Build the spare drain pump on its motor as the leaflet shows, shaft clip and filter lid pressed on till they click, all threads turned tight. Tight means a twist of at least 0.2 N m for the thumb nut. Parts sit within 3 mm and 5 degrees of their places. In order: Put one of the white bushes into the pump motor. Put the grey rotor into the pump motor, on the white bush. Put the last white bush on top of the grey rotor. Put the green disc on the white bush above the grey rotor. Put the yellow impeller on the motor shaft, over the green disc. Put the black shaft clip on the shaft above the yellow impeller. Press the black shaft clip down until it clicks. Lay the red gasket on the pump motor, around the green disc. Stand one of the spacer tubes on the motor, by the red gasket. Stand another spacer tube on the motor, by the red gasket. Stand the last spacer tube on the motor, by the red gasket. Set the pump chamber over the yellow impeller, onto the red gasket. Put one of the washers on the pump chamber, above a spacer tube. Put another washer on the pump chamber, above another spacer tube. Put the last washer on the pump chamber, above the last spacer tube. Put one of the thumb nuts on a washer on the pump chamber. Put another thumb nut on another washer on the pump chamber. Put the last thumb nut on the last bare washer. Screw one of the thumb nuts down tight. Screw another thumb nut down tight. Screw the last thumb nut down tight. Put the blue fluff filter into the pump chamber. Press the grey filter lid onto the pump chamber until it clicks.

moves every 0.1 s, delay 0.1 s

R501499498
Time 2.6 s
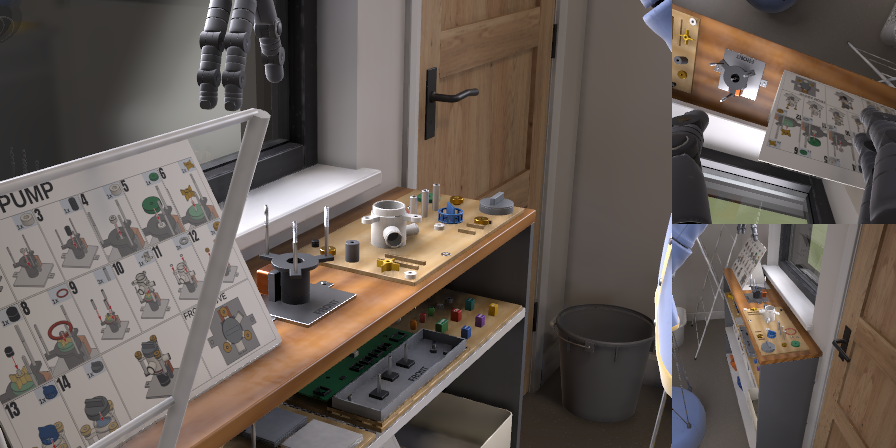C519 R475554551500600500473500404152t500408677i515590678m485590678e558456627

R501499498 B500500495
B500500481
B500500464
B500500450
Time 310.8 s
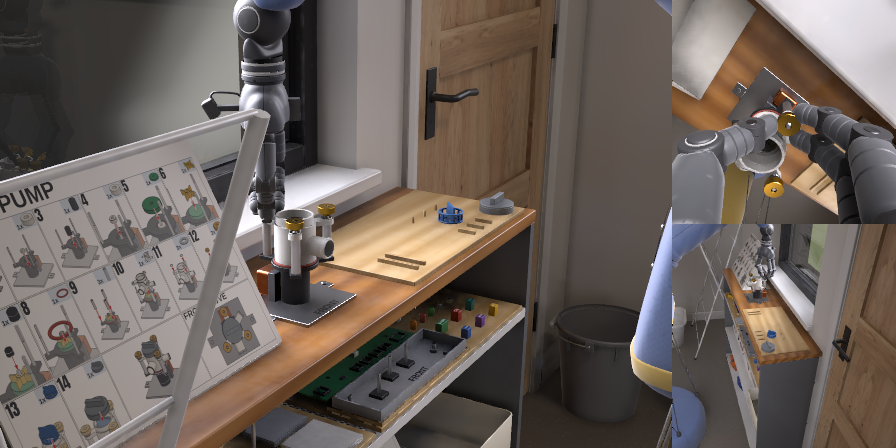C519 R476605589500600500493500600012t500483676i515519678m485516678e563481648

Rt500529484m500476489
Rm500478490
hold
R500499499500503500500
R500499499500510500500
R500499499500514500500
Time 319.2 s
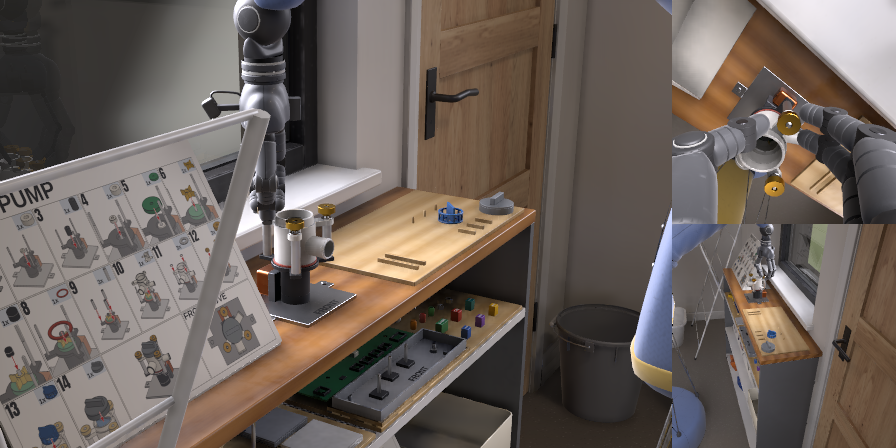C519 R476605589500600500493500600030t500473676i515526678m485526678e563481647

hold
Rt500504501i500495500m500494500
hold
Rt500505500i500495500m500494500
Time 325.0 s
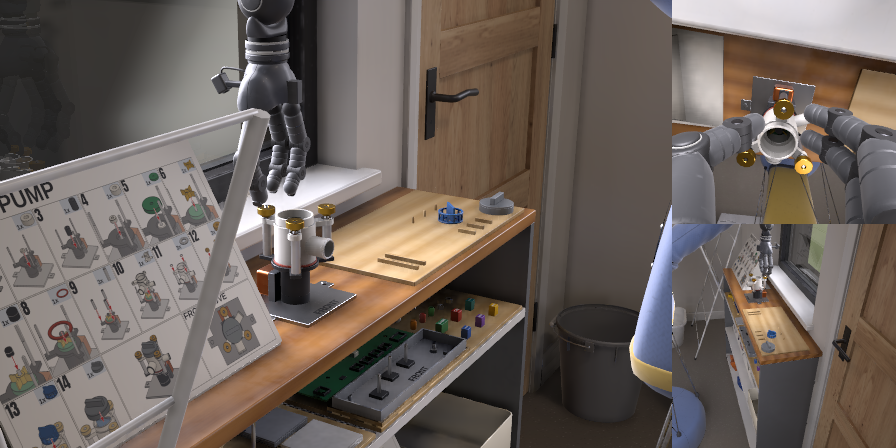C519 R478598590500600500540500591042t500467677i515531678m485531678e565482653

R533493500500456500500
R529495500500456500500
R526499500500465499500
R524502500500477499500
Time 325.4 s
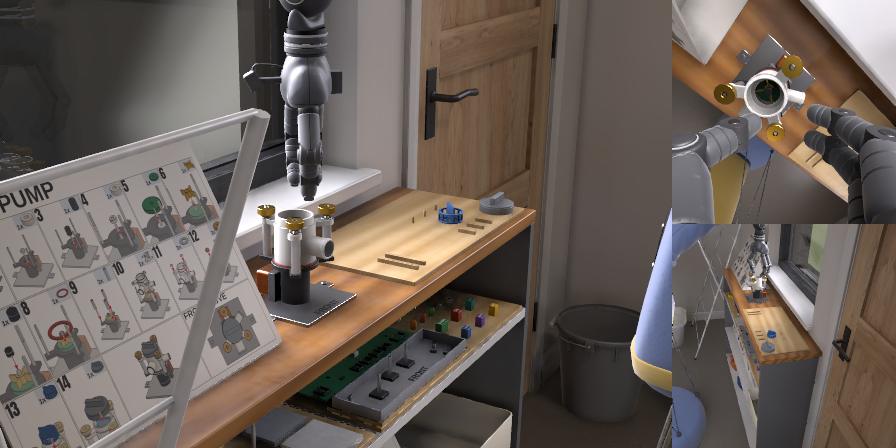C519 R491596591499600500481499598046t500465677i515533678m485533678e574472655

R520507499500488499500
R514511499
R507508499
hold
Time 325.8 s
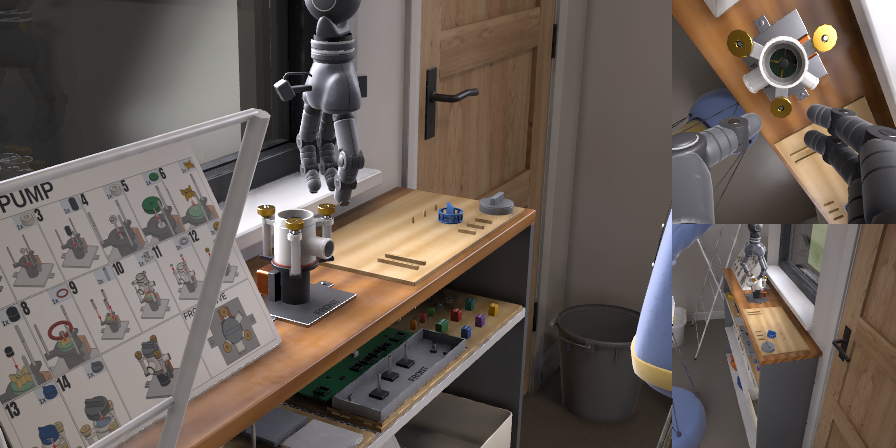C519 R500599591500600501459499591046t500465677i515533678m485533678e578471657

hold
R501504498
R501509498
R501511499
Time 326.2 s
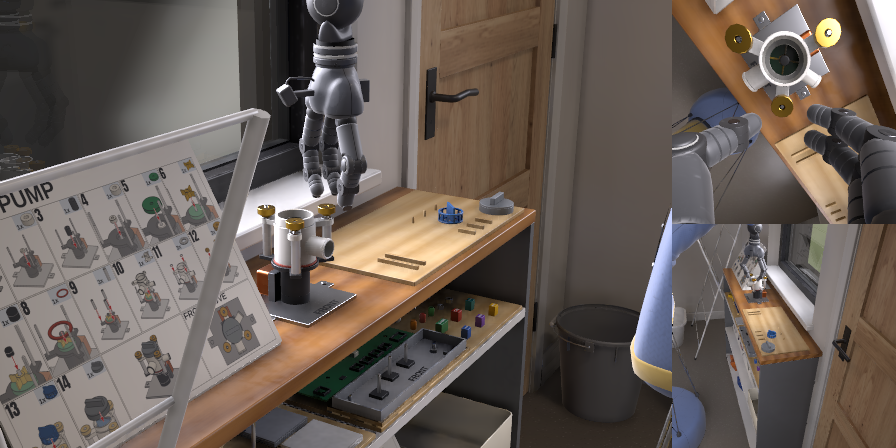C519 R500600591500600500460500592046t500465677i515533678m485533678e578471658

R501510497
R501506485
R502501474
R510499481500500500500
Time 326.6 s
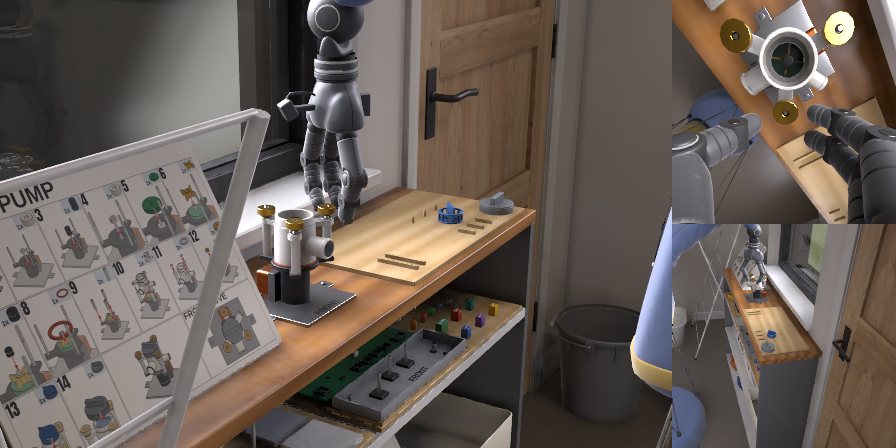C519 R501605589500600500460500592046t500465677i515533678m485533678e575474657

R518499493i500497500
R523499495i500489499e508497508
R521499493i500485499
R513499508i500483498
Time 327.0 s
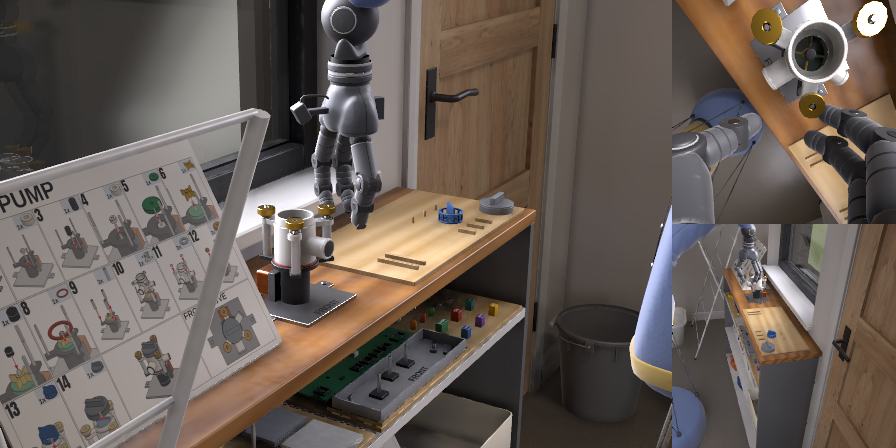C519 R507605585500600501460499592052t500465677i515545679m485533678e576473657

R503499525i500485497
R481499521i500497499
R463500504i500503501
R472500483i500505501
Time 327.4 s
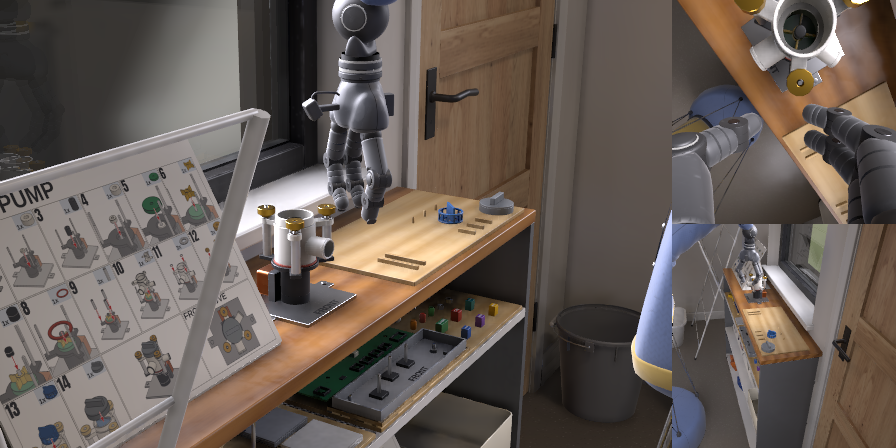C519 R507605591500600500460500592044t500465677i515528677m485533678e578473662

R496499472
R514498482
R522498496e509496507
R524499497i500490499
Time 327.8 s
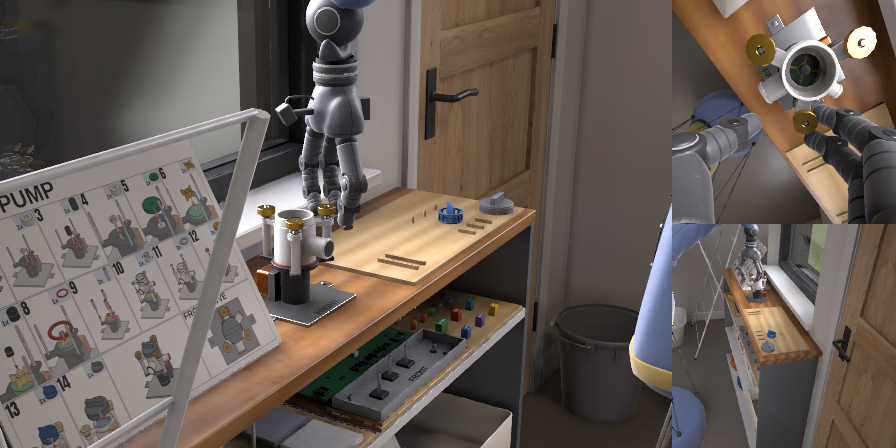C519 R501605585500600501460500592051t500465677i515542679m485533678e574474656

R521499492i500486498
R514499507i500484498
R503499525i500485497
R480499522i500496499
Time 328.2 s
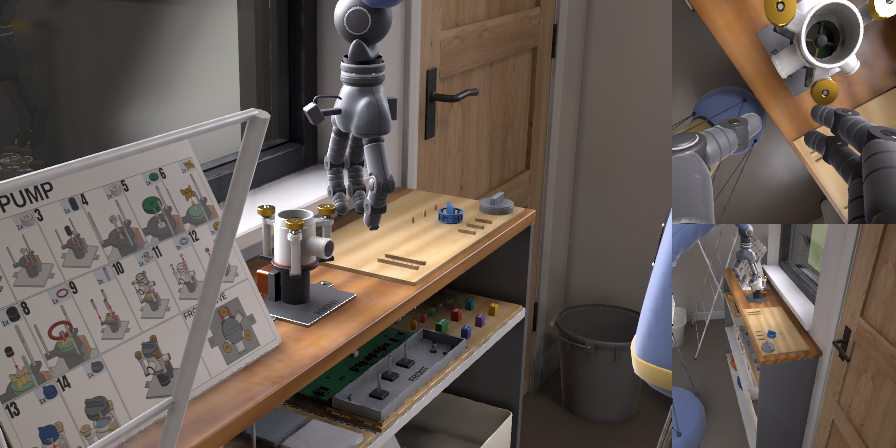C519 R510605586500600501460499592046t500465677i515534678m485533678e578472659

R463500503i500503501
R473500482i500505501
R496500472
R514498483
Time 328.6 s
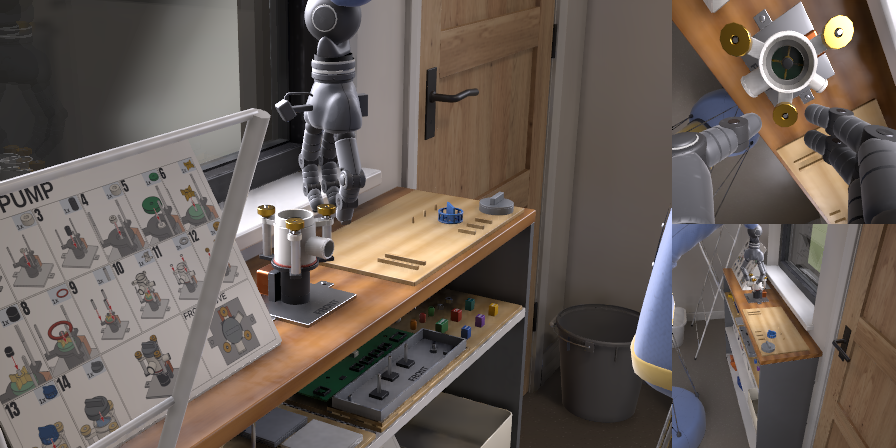C519 R500605589501600500460501592045t500465677i515532678m485533678e574475657

R522497496e509496507
R525499496i500491499e509497508
R522499492i500486498e505499506
R513499507i500484498e509500513
